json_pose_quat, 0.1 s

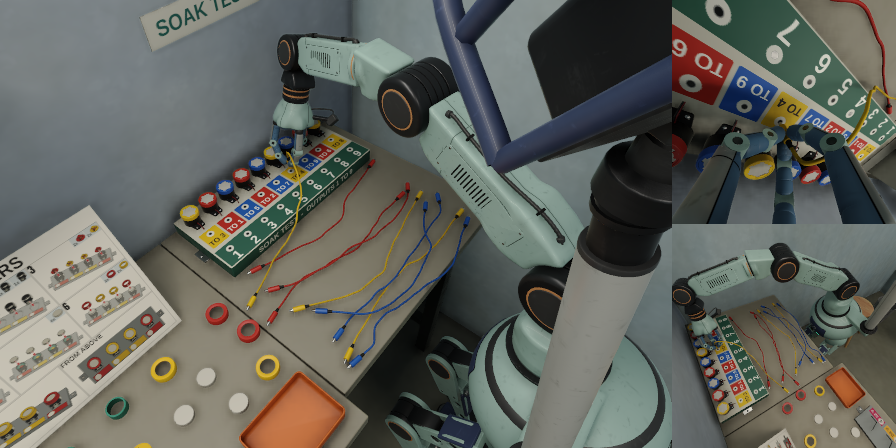R 621 -58 72, -4 31 -95, -8 95 31, 4, tips 0 -7 145, 9 7 146, -10 6 147. Base. Camera -1 489 781, 43 -49 -76, -77 -64 -3
{"arm": {"position": [0.621, -0.058, 0.072], "rotation": [0.016, 0.042, -0.987, -0.156], "gripper": 0.004, "thumb": [0.000, -0.007, 0.145], "index": [0.009, 0.007, 0.146], "middle": [-0.010, 0.006, 0.147]}, "base": [0.000, 0.000, 0.000]}

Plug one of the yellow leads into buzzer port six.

{"arm": {"position": [0.621, -0.058, 0.065], "gripper": 0.030, "thumb": [0.001, 0.014, 0.132], "index": [-0.027, -0.008, 0.115], "middle": [0.025, -0.009, 0.118]}}
